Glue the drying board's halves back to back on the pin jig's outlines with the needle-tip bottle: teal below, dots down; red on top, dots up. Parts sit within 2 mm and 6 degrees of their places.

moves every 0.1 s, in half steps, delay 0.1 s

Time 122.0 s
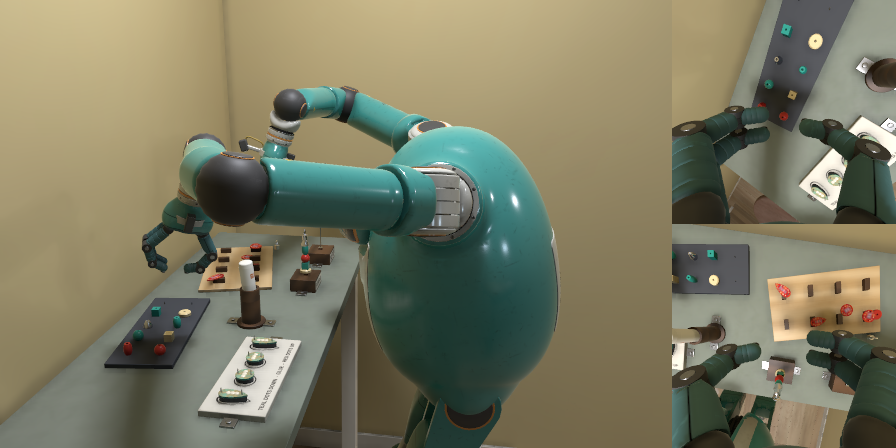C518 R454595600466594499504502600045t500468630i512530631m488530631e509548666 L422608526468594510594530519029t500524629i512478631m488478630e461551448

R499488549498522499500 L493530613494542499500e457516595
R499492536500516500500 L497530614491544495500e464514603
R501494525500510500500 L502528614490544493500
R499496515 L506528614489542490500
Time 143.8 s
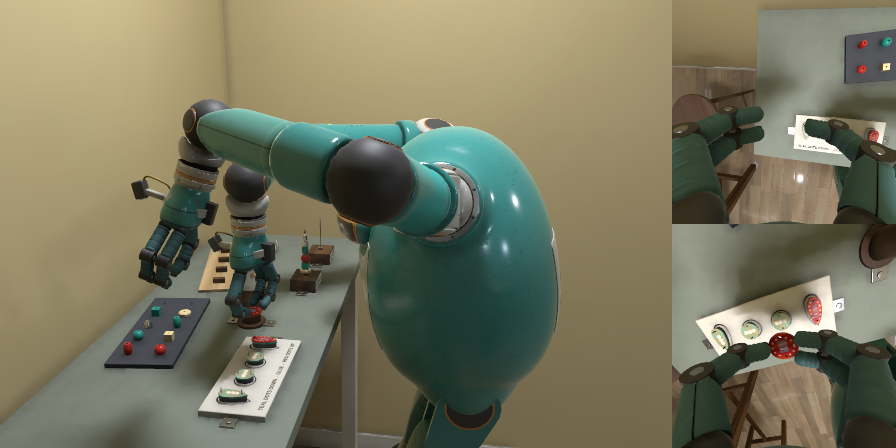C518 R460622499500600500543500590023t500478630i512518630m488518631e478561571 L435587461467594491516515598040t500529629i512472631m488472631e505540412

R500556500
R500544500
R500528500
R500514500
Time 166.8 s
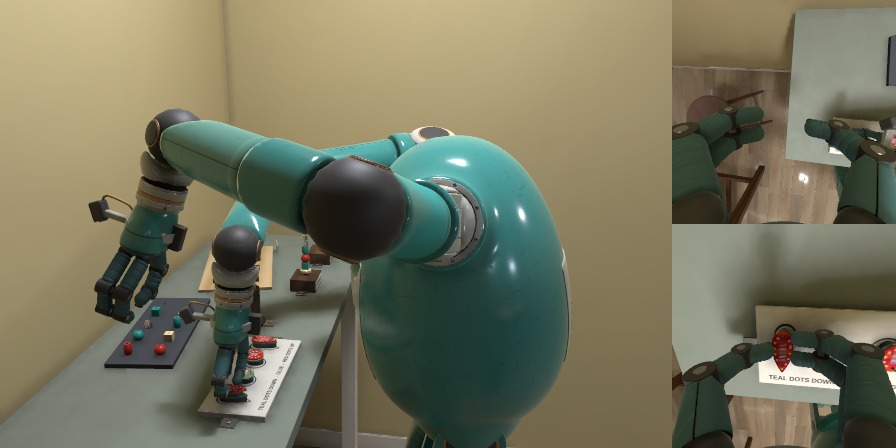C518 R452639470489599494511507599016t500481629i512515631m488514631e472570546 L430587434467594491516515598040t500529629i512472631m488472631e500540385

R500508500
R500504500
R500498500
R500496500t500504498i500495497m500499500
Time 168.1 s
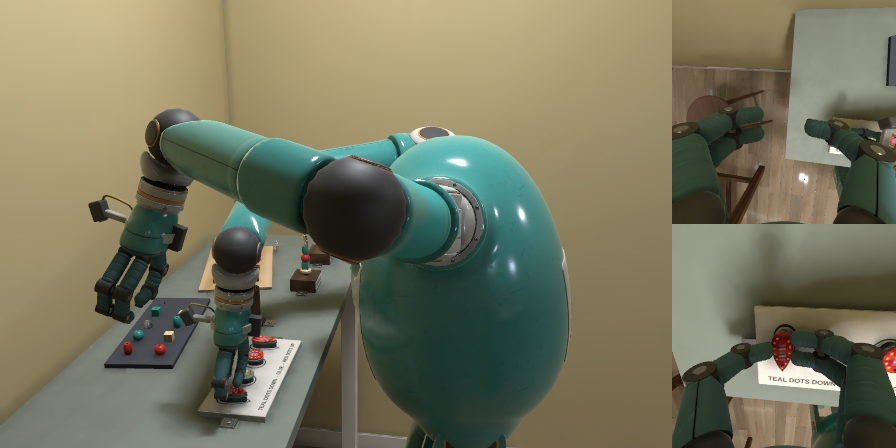C518 R452639470489599494511507599018t500480630i512515631m488515631e472571546 L430587434467594491516515598040t500529629i512472631m488472631e500540385

Rt500490501i500511500m500512500
Rt500489501i500514500m500514500
hold
Rt500496500
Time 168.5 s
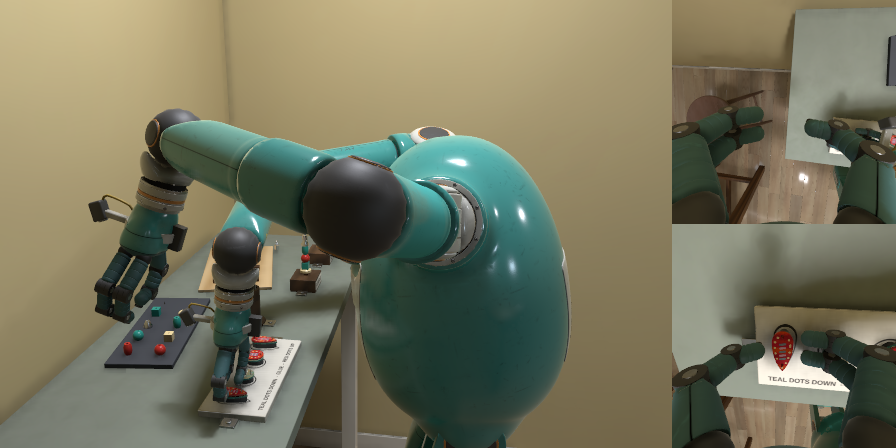C518 R452639470489599494511507599039t500470631i512527631m488527631e472571546 L430587434467594491516515598040t500529629i512472631m488472631e500540385

hold
R500498500t500500499
R500488500
R500474500
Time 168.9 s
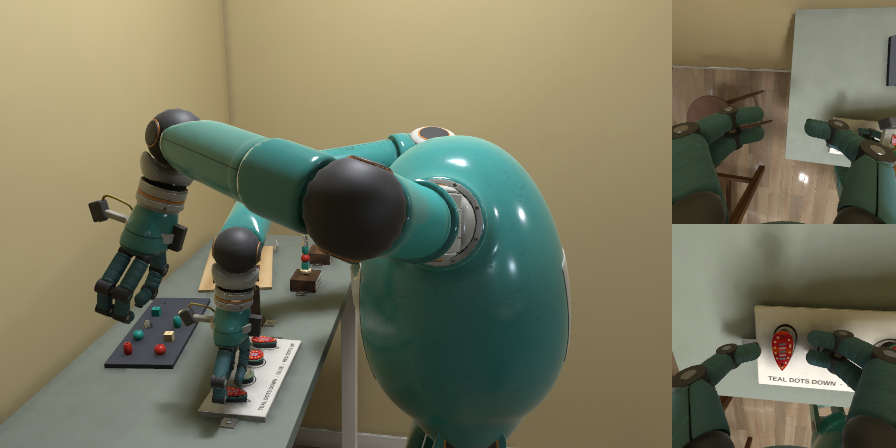C518 R452638470489599494511507599045t500468630i512531631m488530631e472570546 L430587434467594491516515598040t500529629i512472631m488472631e500540385

R498454504
R496438512
R485432533498504504500
R476436560496508507500
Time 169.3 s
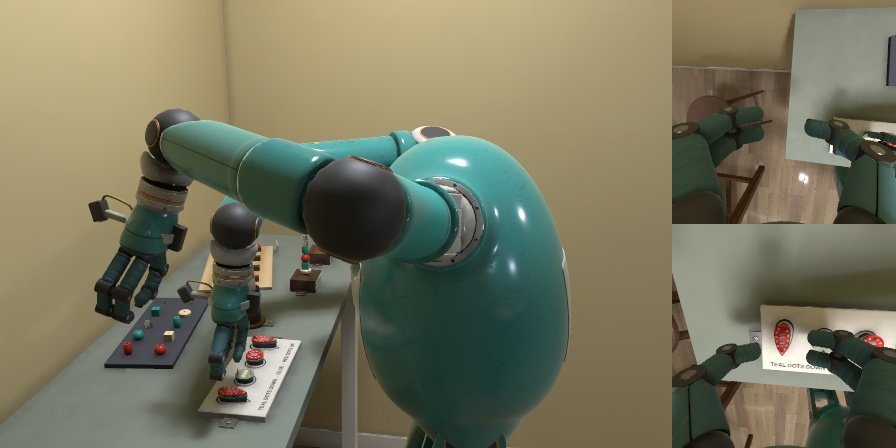C518 R451626473487599494512508599045t500468630i512531631m488530631e471563550 L430587434467594491516515598040t500529629i512472631m488472631e500540385

R465452585494510508500
R458468602493510510500
R455476609493512510500
R455476608494512511500
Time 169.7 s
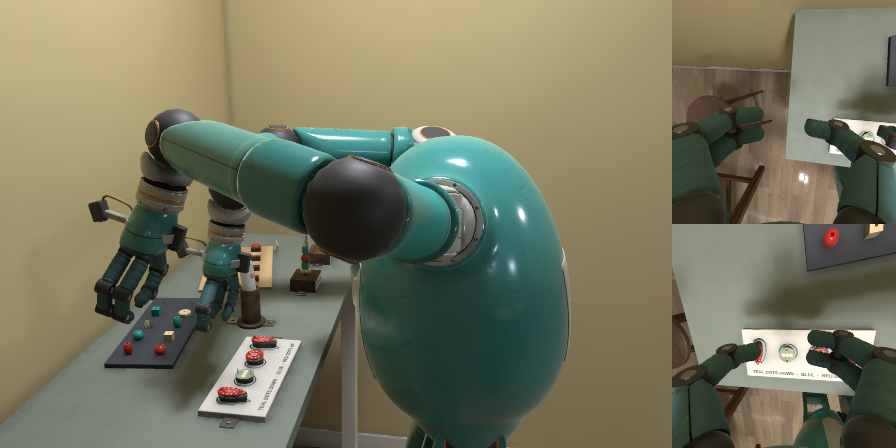C518 R442618494479597490519514597045t500468630i512531631m488530631e468558573 L430587434467594491516515598040t500529629i512472631m488472631e500540385

R457476608494512511500
R459478609495512509500
R462482613496512507500
R467486616499512506500
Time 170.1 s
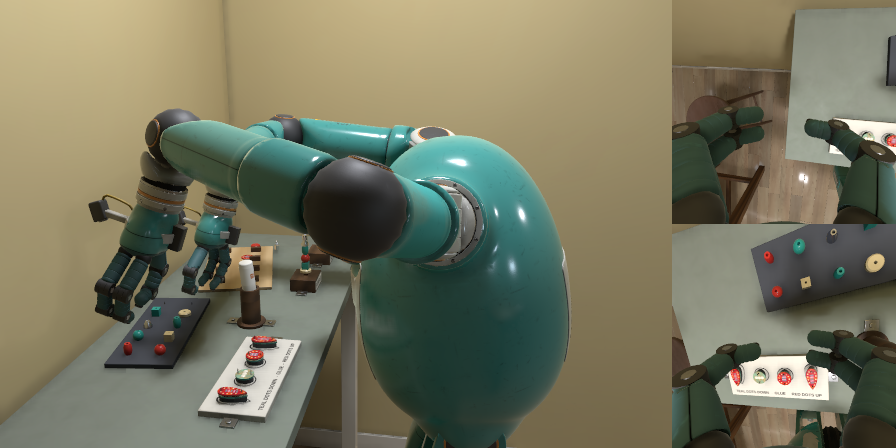C518 R433613518471595488526519594045t500468630i512531631m488530631e471556596 L430587434467594491516514598040t500529629i512472631m488472631e500540385

R473488617500514504500
R480490616502514505500
R485494616504514502500
R488496618506514501500
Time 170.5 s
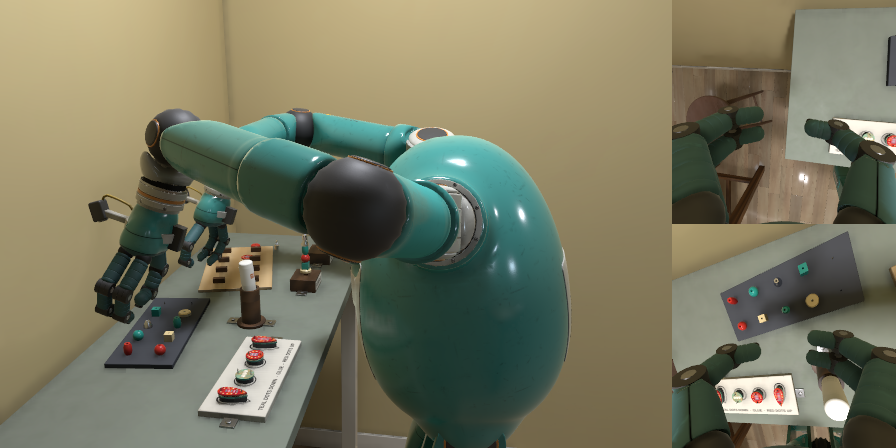C518 R428611544467594492535520591045t500468630i512531631m488530631e480556615 L430587434467594491516514598040t500529629i512472631m488472631e500540385

R493498618507514499500
R496500620505514498500
R499502619507514495500
R504506617506514492500
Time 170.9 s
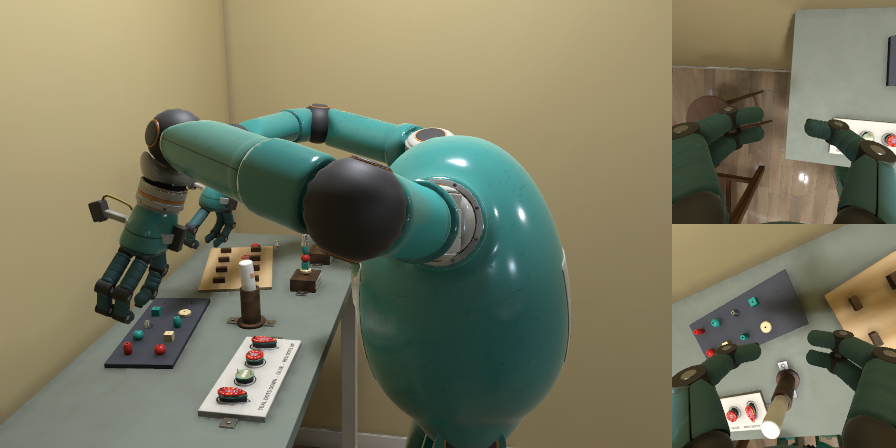C518 R428611570468595500545515588045t500468630i512531631m488530631e491555629 L430587434467594491516515598040t500529629i512472631m488472631e500540385

R509508617506514488500
R515512618506514485500
R521514617507514481500e542492531
R524518614508514477500e535492525
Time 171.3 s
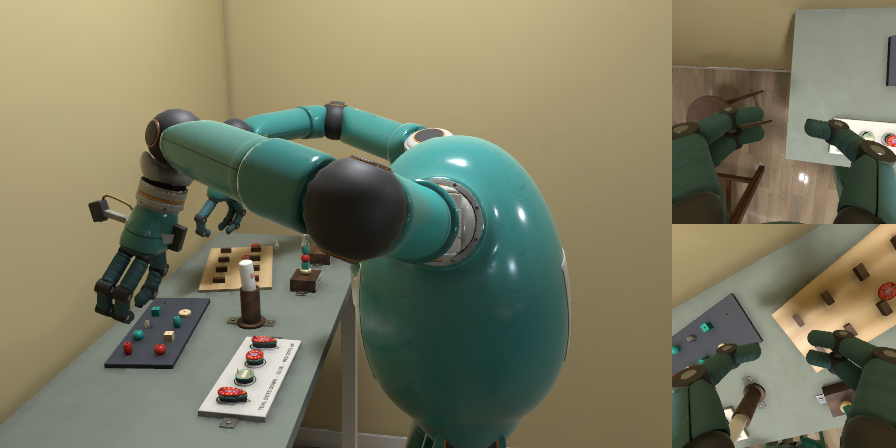C518 R431613593478597506554507584045t500468630i512531631m488530631e499555637 L430587434467594491516515598040t500529629i512472631m488472631e500540385

R528518611506514476500
R530522612507514474500
R530520612507514474500
R530526608506512476500
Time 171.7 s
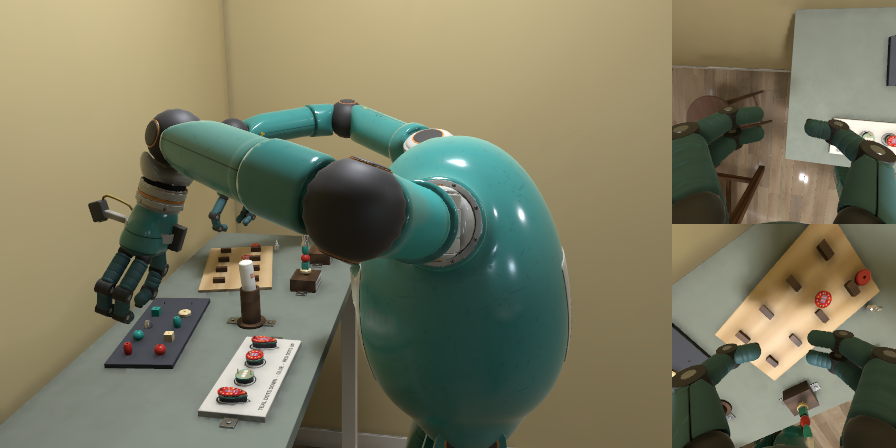C518 R438618621499599512563491577045t500468630i512531631m488530631e507555642 L430587434467594491516515598040t500529629i512472631m488472631e500540385

R525540594505510478500
R520554574505508482500
R510564541503506490500
R503562515
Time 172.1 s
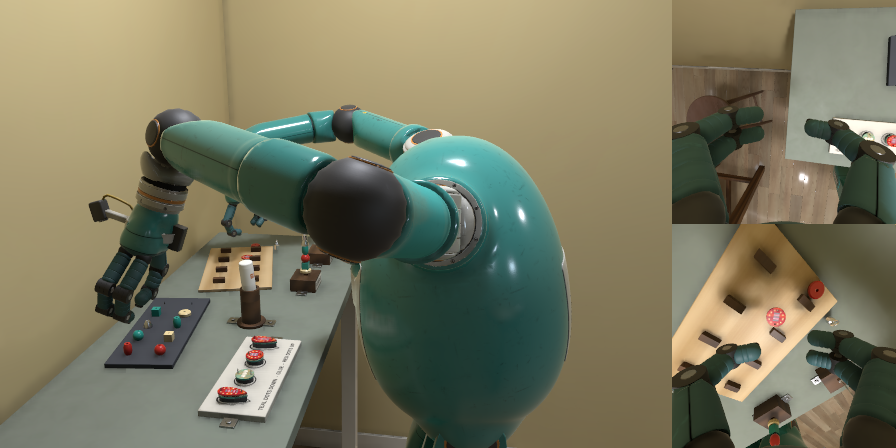C518 R443628637513598514566481573045t500468630i512531631m488530631e508560643 L430587434467594491516515598040t500529629i512472631m488472631e500540385

R501548503
R498530499
R500514500
hold
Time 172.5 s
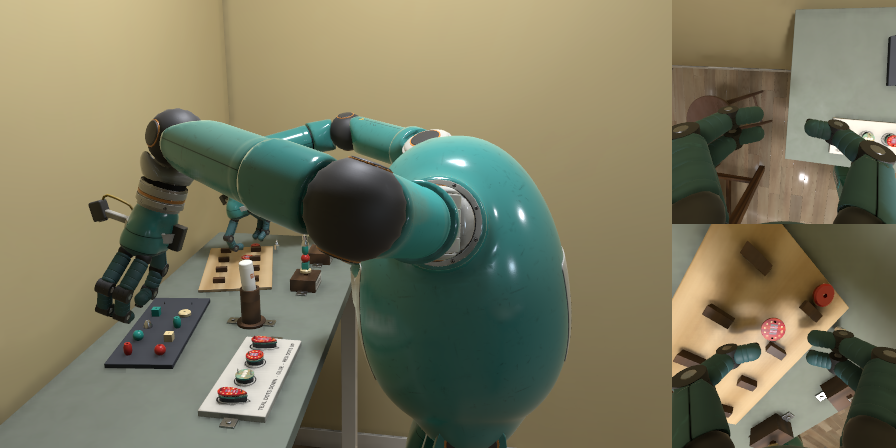C518 R443636637513598514566481572045t500468630i512531631m488530631e507563643 L430587434467594491516515598040t500529629i512472631m488472631e500540385

hold
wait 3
R500502500
hold
hold
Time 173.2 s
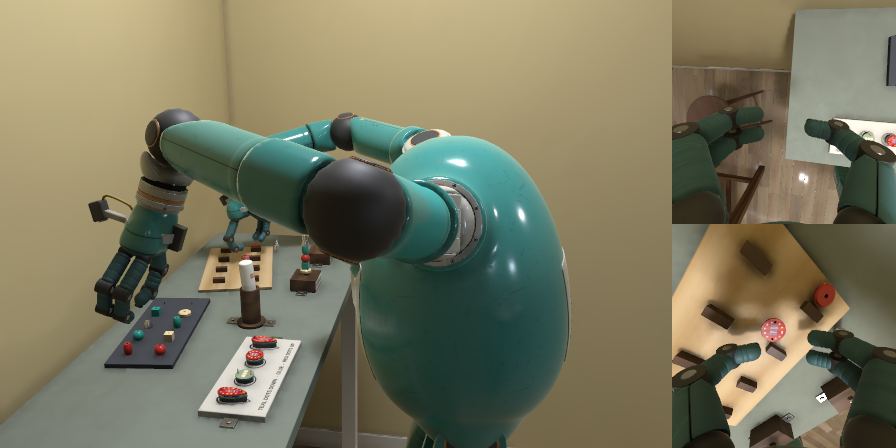C518 R443636637513598514566481572045t500468630i512531631m488530631e507563643 L430587434467594491516515598040t500529629i512472631m488472631e500540385

hold
R499510497
R499518497
R499526497
R501528498
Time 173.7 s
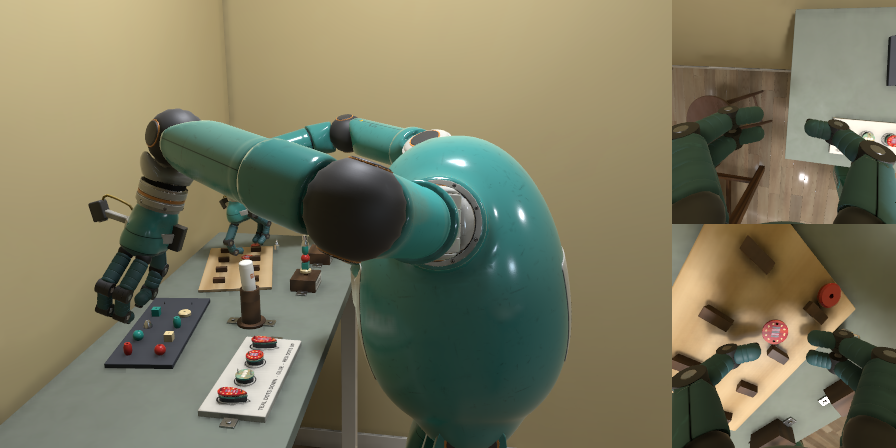C518 R443639637513598514566481572045t500468630i512531631m488530631e507564643 L430587434467594491516515598040t500529629i512472631m488472631e500540385

R500524500
R500516500
R500510500
hold
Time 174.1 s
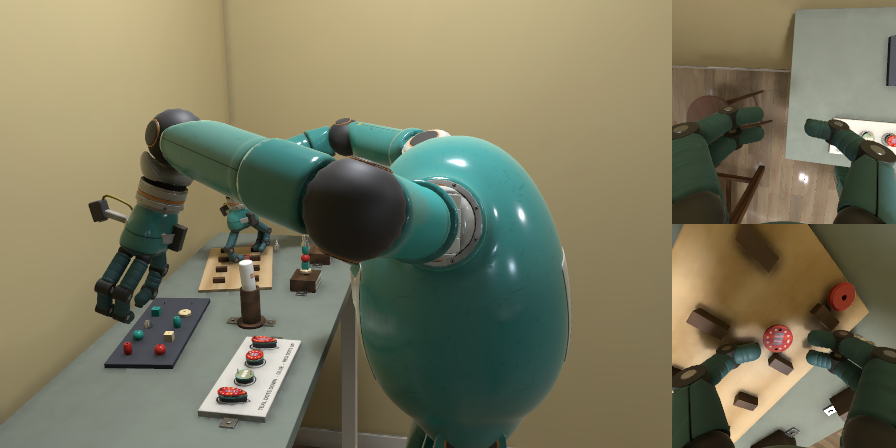C518 R443643637513598514566481572045t500469629i512531631m488530631e506566642 L430587434467594491516515598040t500529629i512472631m488472631e500540385

hold
R503502504
R507502508
R511502513
R513502514
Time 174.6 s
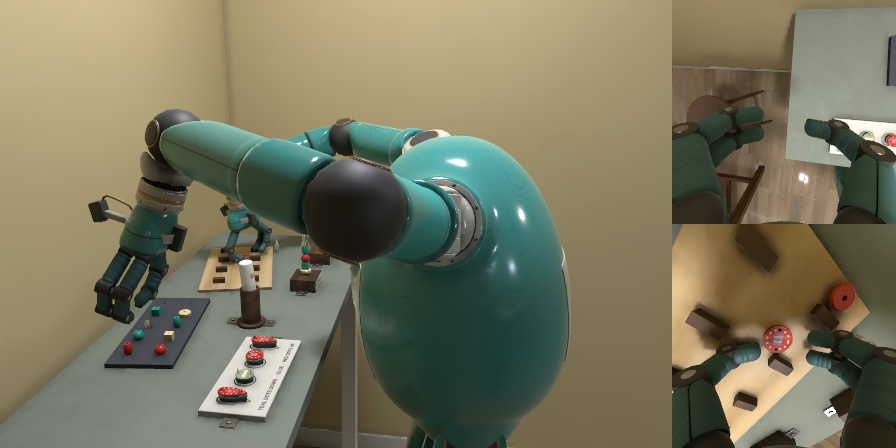C518 R444643637513598514566481572045t500468629i512531631m488530631e507566643 L430587434467594491516515598040t500529629i512472631m488472631e500540385

R511502513
R508500511
R504494505
R502486501
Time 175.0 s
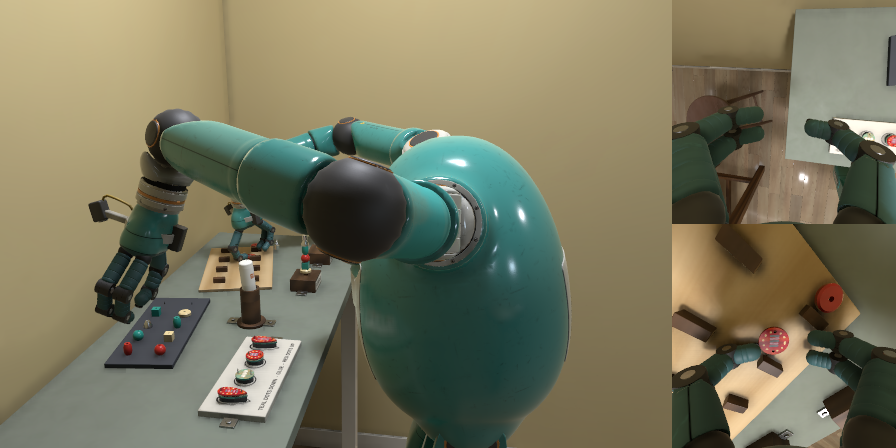C518 R446643640513598514566481572045t500468629i512531631m488530631e509566644 L430587434467594491516515598040t500529629i512472631m488472631e500540385

R496474498
R496468495
R497472496
R497480496e499484497
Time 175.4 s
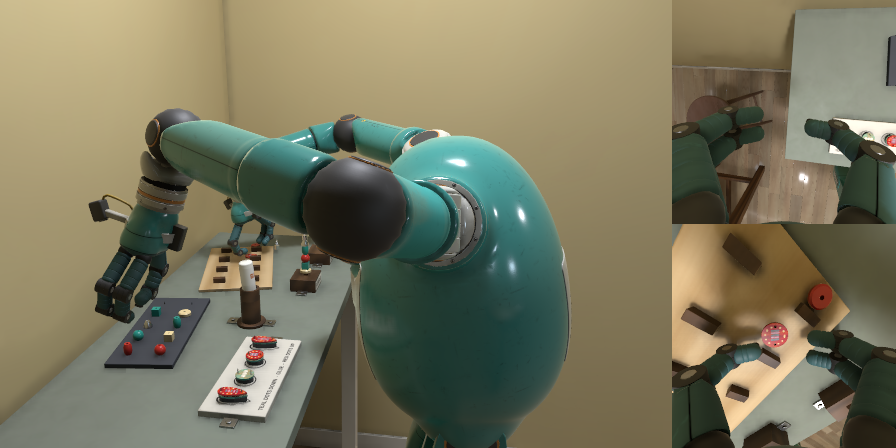C518 R445638639513598514566481572045t500468630i512531631m488530631e509563644 L430587434467594491516515598040t500529629i512472631m488472631e500540385

hold
hold
hold
hold
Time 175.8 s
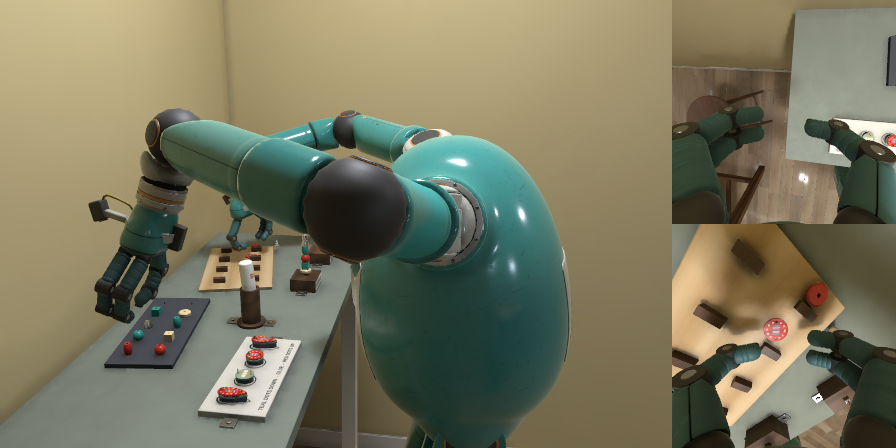C518 R445636639513598514566481572045t500468630i512531631m488530631e509562644 L430587434467594491516515598040t500529629i512472631m488472631e500540385

R500490500t500504500i500496500m500496500
R500480500t500503499i500498499m500498499
R500468500499506502500t500503500i500497500m500497500
R499464502497514505500i500499499m500499499
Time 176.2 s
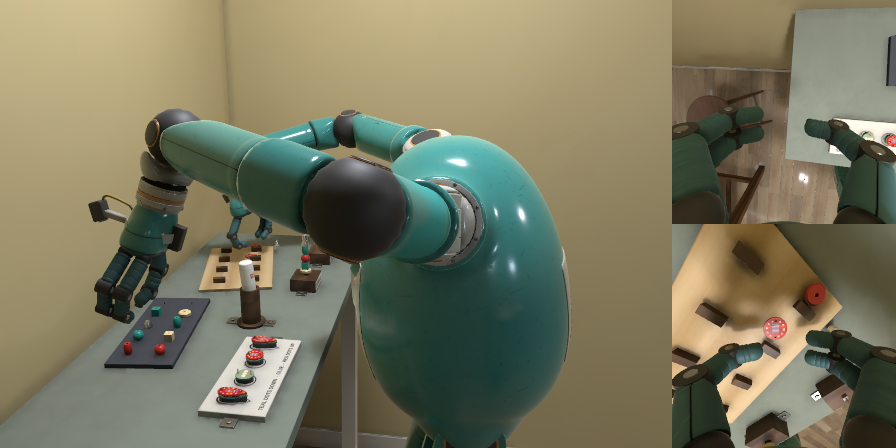C518 R445633639513598514567481572040t500471629i512528631m488528631e509560644 L430587434467594491516515598040t500529629i512472631m488472631e500540385

R499476502497528510500t500503499i500497499m500497499
R499492502494538511500t500500499i500499500m500499500
R497502501494546512500t500502499i500498500m500498500
R497504501491548513500t500499501i500500501m500500501
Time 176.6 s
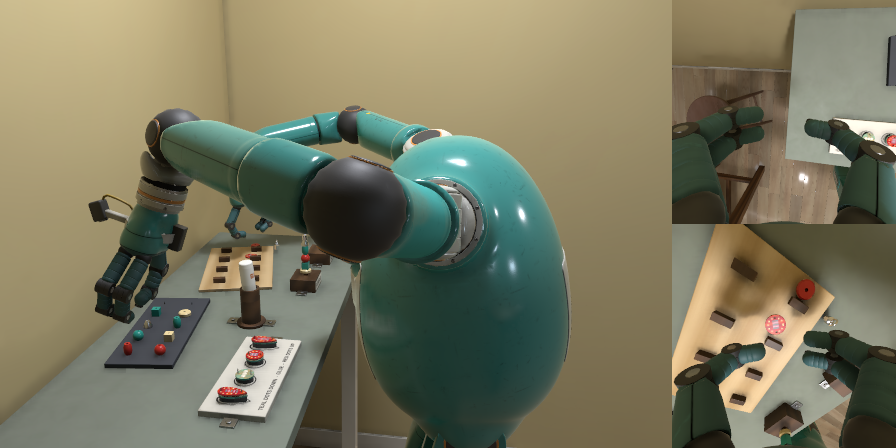C518 R445629639508599509583488555037t500473629i512527630m488526630e513559646 L430587434467594491516515598040t500529629i512472631m488472631e500540385

R497508501491546513500
R499514502492542512500
R500532500494530508500
R500544500495518504500
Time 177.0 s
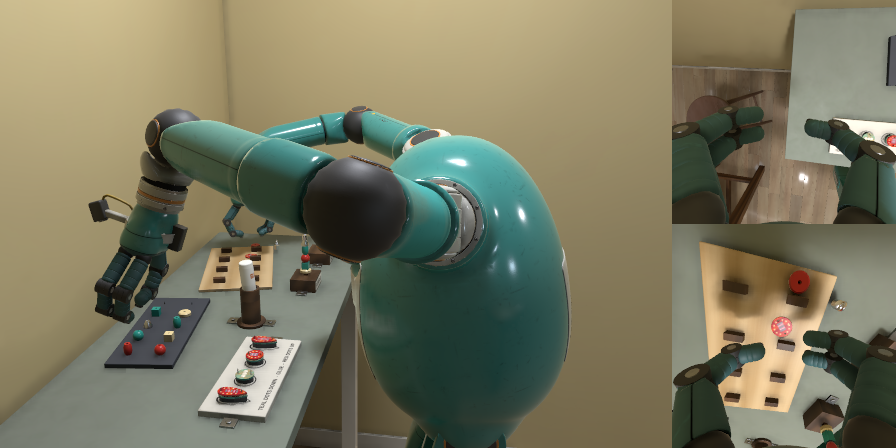C518 R444631639501600501597499526037t500472630i512527631m488526631e516560647 L430587434467594491516515598040t500529629i512472631m488472631e500540385

R500540500
R497524501
R500512500
hold
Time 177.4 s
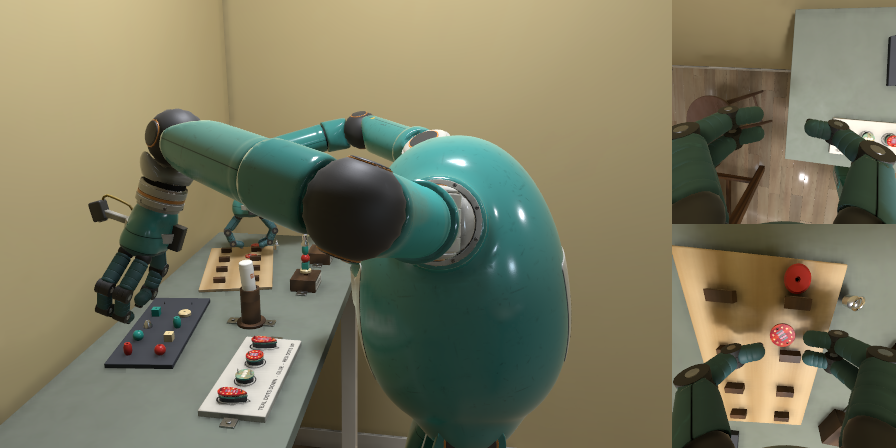C518 R444639639500600500598500521037t500472630i512527631m488526631e516563647 L430587434467594491516515598040t500529629i512472631m488472631e500540385

R500500500
hold
hold
R498506499500502500500
R498514499
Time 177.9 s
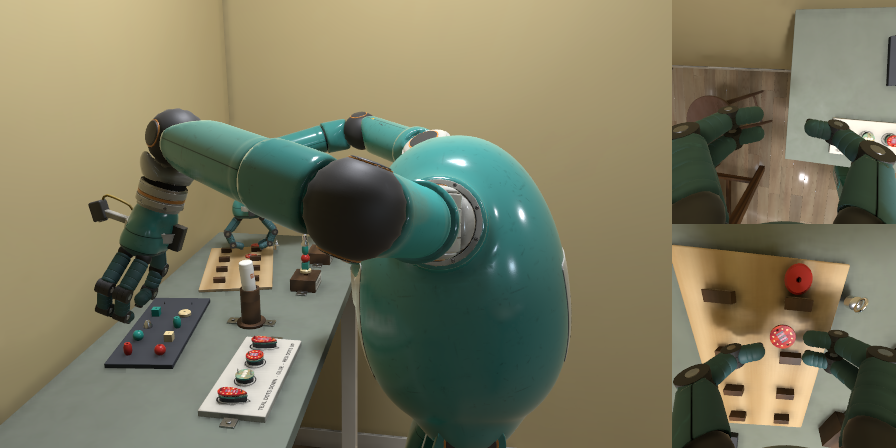C518 R444639639499600500598500520037t500472630i512527631m488526631e516563647 L430587434467594491516515598040t500529629i512472631m488472631e500540385

R500522500
R500524500
R500520500
R500514500
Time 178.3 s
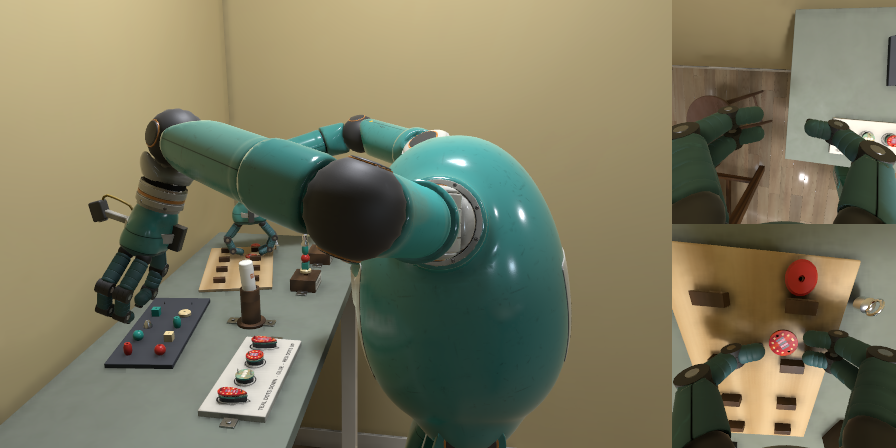C518 R444644639500600500598500520037t500472630i512527631m488526631e515565647 L430587434467594491516515598040t500529629i512472631m488472631e500540385

hold
R500502500501502498500
Rm500501500
R500502500500500500500
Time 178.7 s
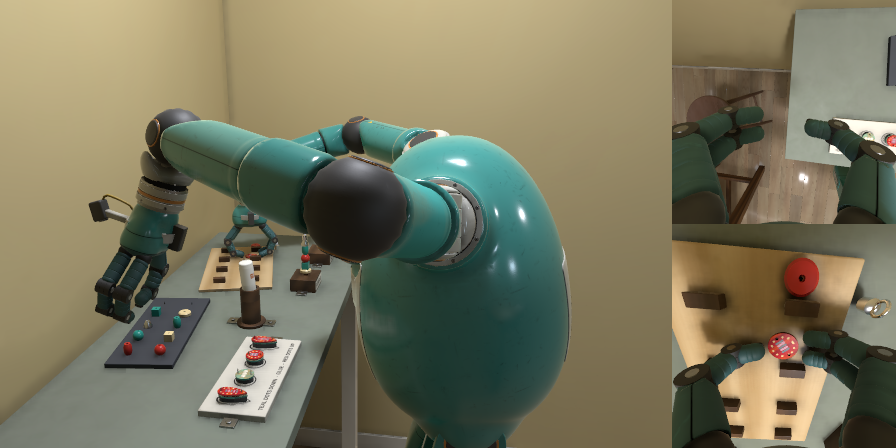C518 R444644639501600500598499519037t500472630i512526631m488526631e514566647 L430587434467594491516515598040t500529629i512472631m488472631e500540385

Rt500505500i500496500m500496500
Ri500495500m500495500
Ri500495500m500495500
Rt500503500i500495500m500495500
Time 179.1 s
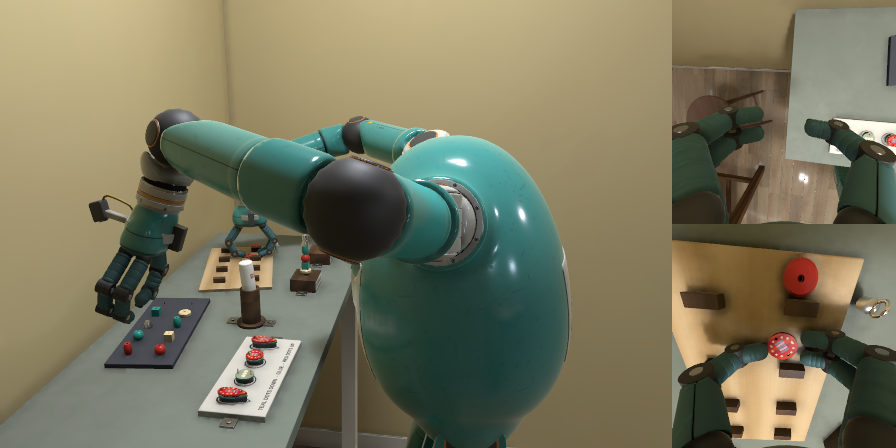C518 R444645639500600500598500519029t500476630i512523630m488522630e515566647 L430587434467594491516515598040t500529629i512472631m488472631e500540385

Ri500495500m500495500
Rt500502500i500495500m500495500
Rt500501500i500495500m500500501
Rt500500499i500499499m500499499
Rt500502498i500498499m500498499
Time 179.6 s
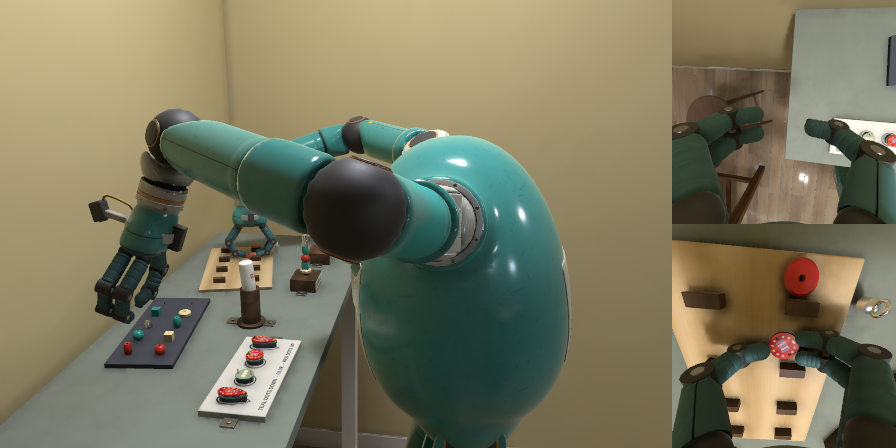C518 R444644639500600500598500519024t500477630i512519631m488519631e515566647 L430587434467594491516515598040t500529629i512472631m488472631e500540385

hold
Rt500504499i500497499m500497499
hold
hold
R500490500
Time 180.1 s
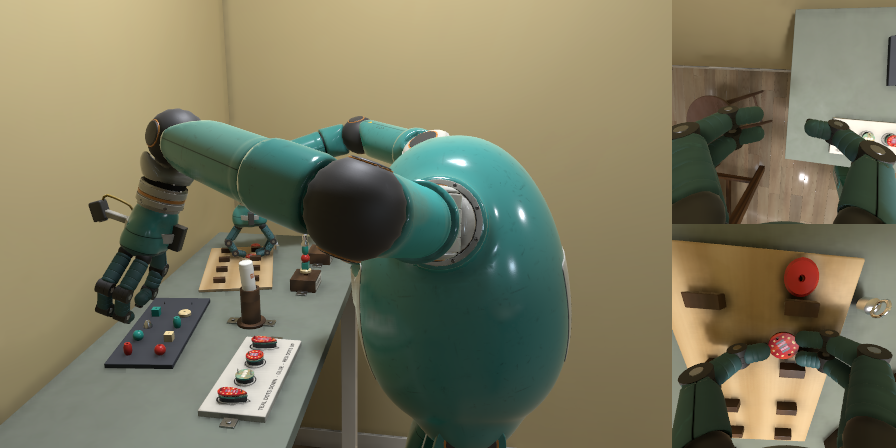C518 R444644639500600500598500519024t500478629i512519631m488519631e515566647 L430587434467594491516515598040t500529629i512472631m488472631e500540385

R500478500
R498458499
R501444498
R502434496
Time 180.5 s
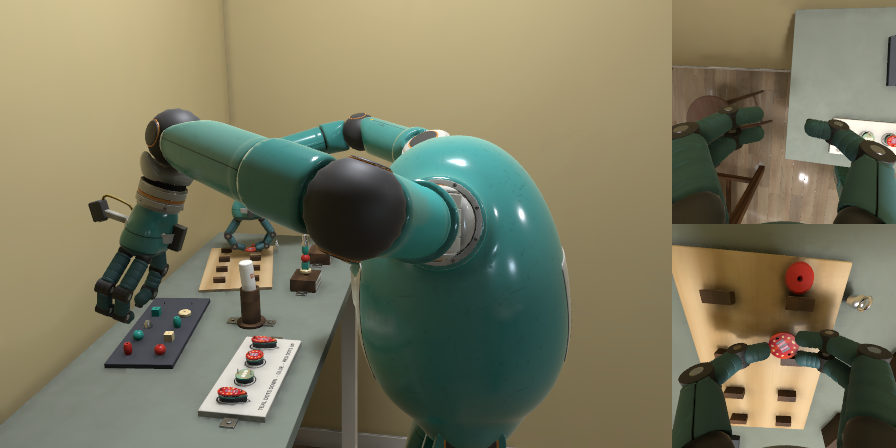C518 R444636639500600500598500519024t500478630i512519631m488519631e516562647 L430587434467594491516515598040t500529629i512472631m488472631e500540385

R502430488500498500500
R504426471500496504500e512462502
R505426451503494508500e515460501
R509434426502490513500
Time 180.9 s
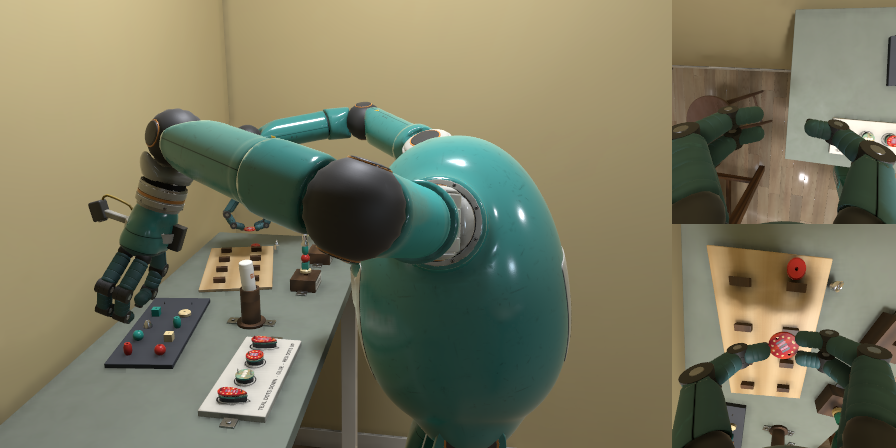C518 R444621632497600501598503522024t500478630i512519631m488519631e519555648 L430587434467594491516515598040t500529629i512472631m488472631e500540385

R511442404503488515500
R513452392504486518500
R512454387504486518500
R513458383502486517500
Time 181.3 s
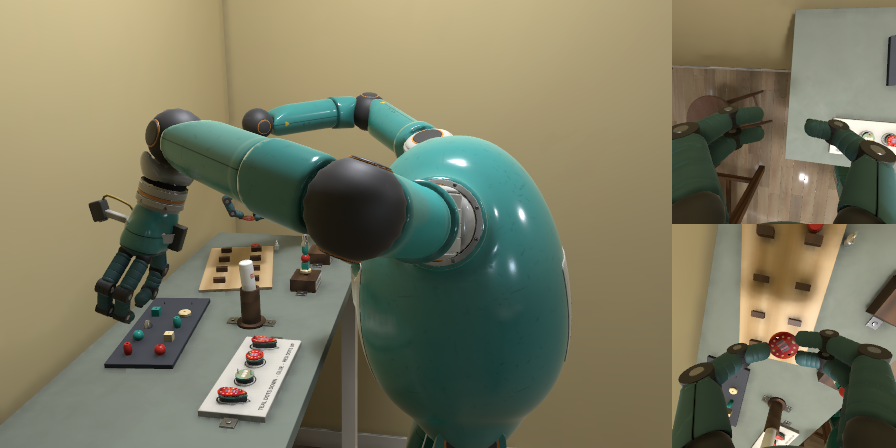C518 R446609610483598504594515532024t500478630i512519631m488519631e519550647 L430587434467594491516515598040t500529629i512472631m488472631e500540385

R513462383501486516500
R512466385500486513500e458482476
R513470383499484511500
R513476380496484507500
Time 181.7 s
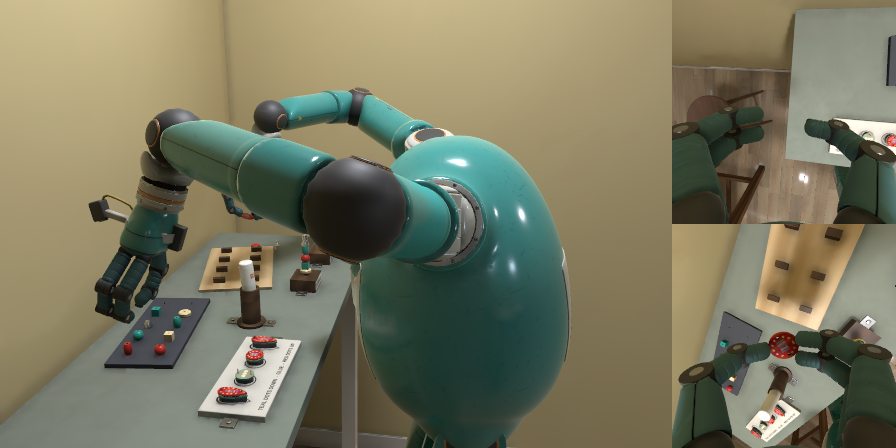C518 R449601584472596502587525542024t500478630i512519631m488519631e510547642 L430587434467594491516515598040t500529629i512472631m488472631e500540385

R513482380495484504500
R511488379495484502500
R511492379494484499500e428490435
R511496379495484497500
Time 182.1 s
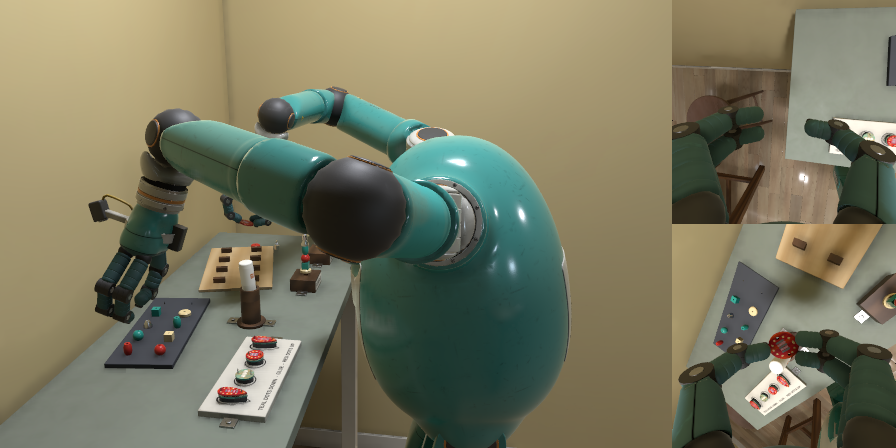C518 R451598558471595495581528551024t500478630i512519631m488519631e495545630 L430587434467594491516515598040t500529629i512472631m488472631e500540385

R512500378496482495500
R511508379497484492500
R511512379500484491500
R511518379504484488500
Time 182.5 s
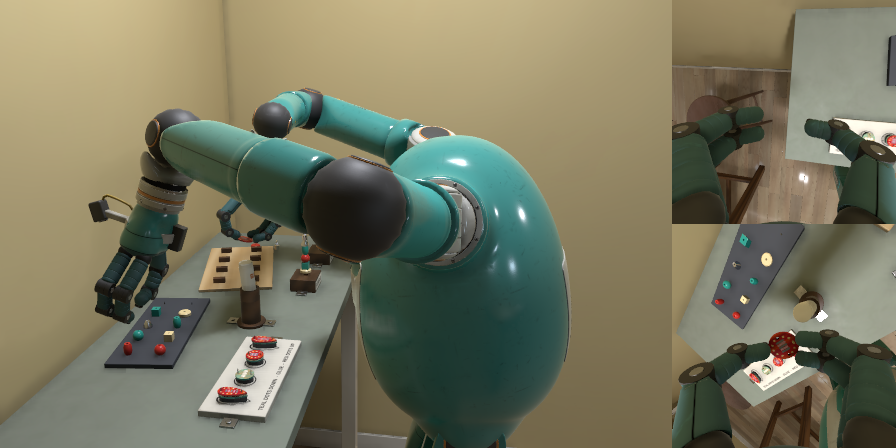C518 R454599531476597491576524560024t500478630i512519631m488519631e479545610 L430587434467594491516515598040t500529629i512472631m488472631e500540385

R511524379506484485500
R508528380507486483500
R510532381508486484500
R510536386508486484500
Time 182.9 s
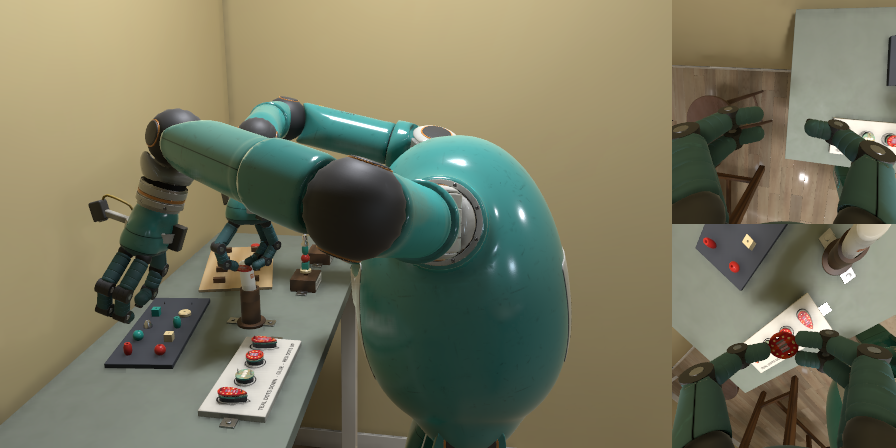C518 R456605505489599495571511570024t500478630i512519631m488519631e470548582 L430587434467594491516515598040t500529629i512472631m488472631e500540385

R510542395507486486500
R506556415506488489500
R504566441505492491500
R501568467
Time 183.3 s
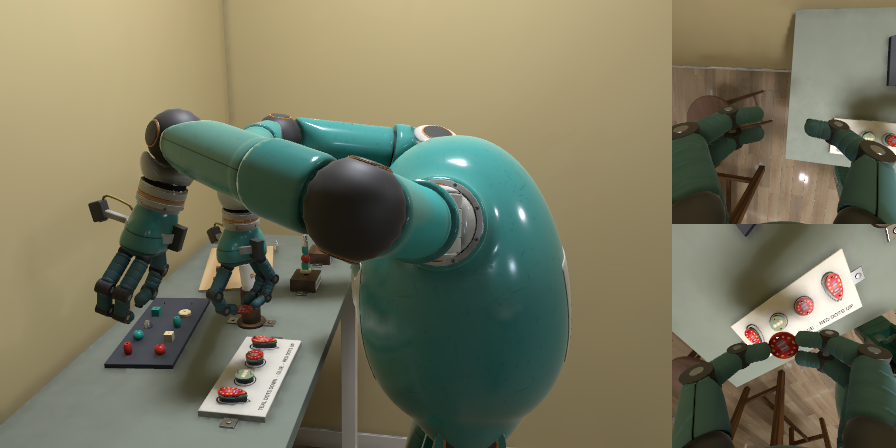C518 R457617486499600500565501576024t500478630i512519631m488519631e469555560 L430587434467594491516515598040t500529629i512472631m488472631e500540385

R501566485
R500562496500500500500
R499558497i500496498
R498544499
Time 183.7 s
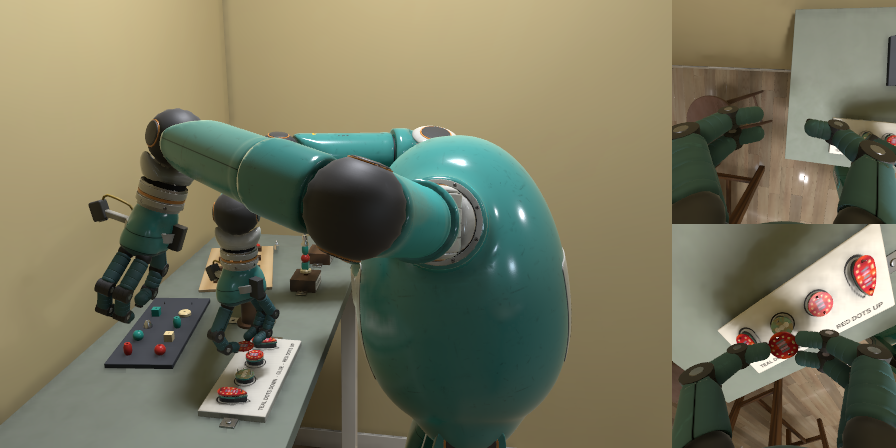C518 R457631484500600500565500576024t500478630i512519631m488519631e469563557 L430587434467594491516515598040t500529629i512472631m488472631e500540385

R500530500
R500514500
hold
hold
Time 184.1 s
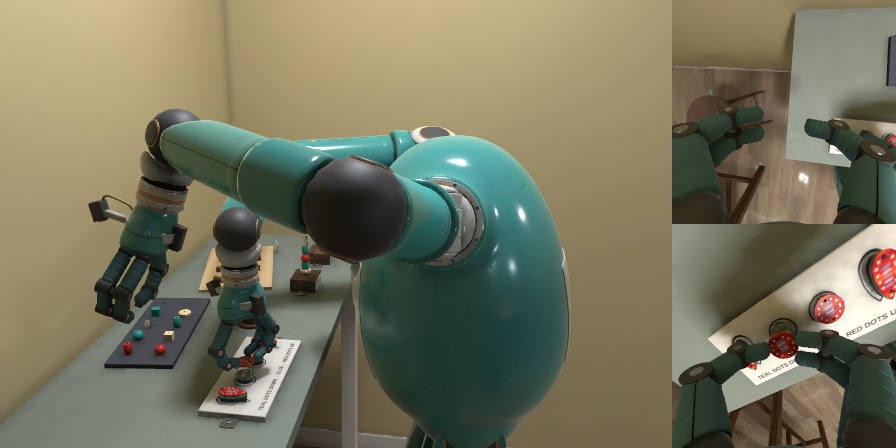C518 R458635484500600500565500576024t500478630i512519630m488519631e469565557 L430587434467594491516515598040t500529629i512472631m488472631e500540385

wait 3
R499498502
hold
R500498500
hold
hold
R500506500497498501500
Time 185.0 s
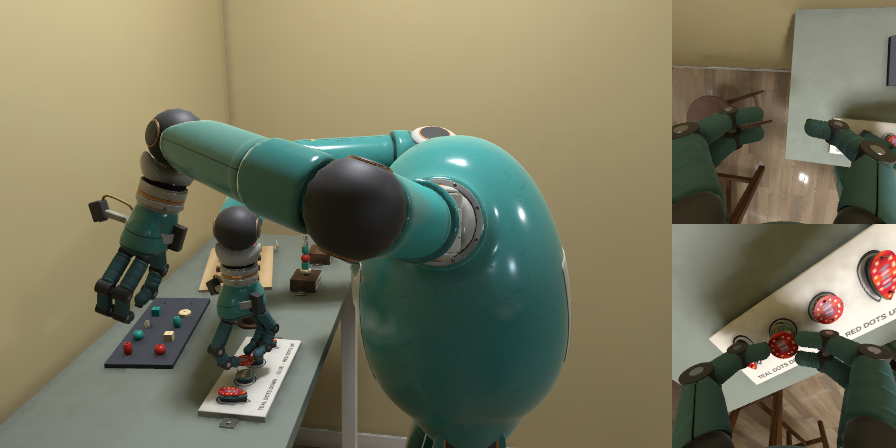C518 R457634484500600500565500576024t500478630i512519630m488519631e469565557 L430587434467594491516515598040t500529629i512472631m488472631e500540385

R500510500495498502500
R500512500493498501500
R500510500
R500506500497500501500
